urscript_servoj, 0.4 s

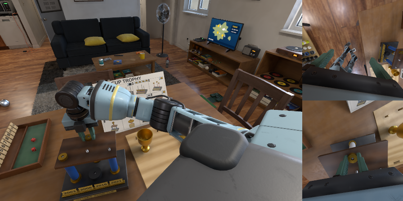R joints 81 21 -58 73 60 -103 76, 574 -164 942, 0 0 -100, -56 -83 0, 26. L joints 140 62 -87 130 -57 104 -67, 298 261 1199, 0 1 -100, 64 -77 -1, 110. Torso joints 479. Base. Head -46 37. Camera 124 -62 1415, 56 -57 -60, -72 -70 0
servoj([1.4200, 0.3637, -1.0145, 1.2711, 1.0512, -1.7931, 1.3245]) # right
rq_move(195) # right
servoj([2.4357, 1.0869, -1.5209, 2.2772, -0.9930, 1.8170, -1.1781]) # left
rq_move(0) # left
set_torso([0.479])
set_base([0.000, 0.000, 0.0000])
set_head([-0.8001, 0.6413])

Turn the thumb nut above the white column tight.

servoj([1.4220, 0.3637, -1.0113, 1.2723, 1.0519, -1.7985, 1.3338]) # right
rq_move(166) # right
set_base([0.000, 0.000, -0.0001])
